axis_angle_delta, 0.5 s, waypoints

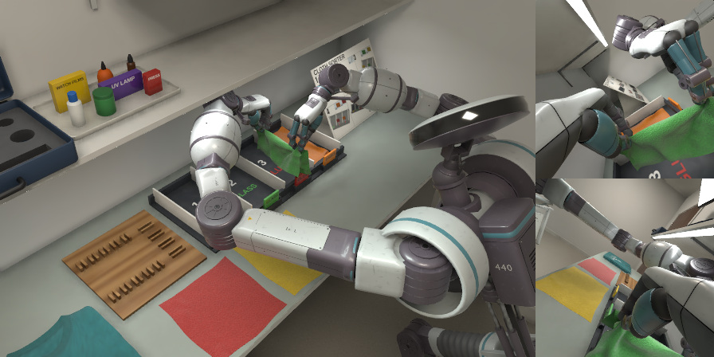R 683 -87 192, -1 32 -95, -3 95 32, 0, tips 14 51 152, 26 60 154, 5 64 156. L 855 -85 188, 4 -33 -94, -4 94 -33, 0, tips 22 -51 153, 31 -66 155, 6 -62 154. Base. Camera -143 965 1131, 53 -57 -63, -72 -69 2

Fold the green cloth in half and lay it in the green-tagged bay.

right position: 5.5 0.6 -0.1; rotation: 0.99 0.04 -0.14 1.8; thumb: 1.0 2.4 -1.0; index: 0.2 -1.7 -0.7; middle: 0.1 -1.0 -0.6
left position: 5.6 0.6 -0.1; rotation: -0.50 -0.79 0.34 1.2; thumb: 0.2 -2.4 -1.0; index: -0.2 1.7 -0.7; middle: 0.0 0.6 -0.3
base: 0.0 0.0 0.0
